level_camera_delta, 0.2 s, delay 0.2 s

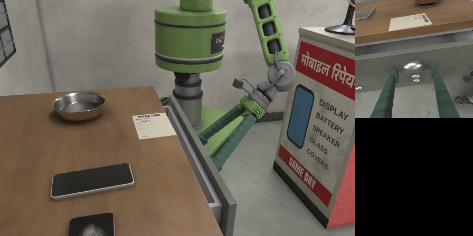R 90 503 758, -66 73 -15, -23 0 97, 118. Camera 1290, 1 45 89, 100 -1 0

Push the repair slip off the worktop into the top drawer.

R507491501500500500501
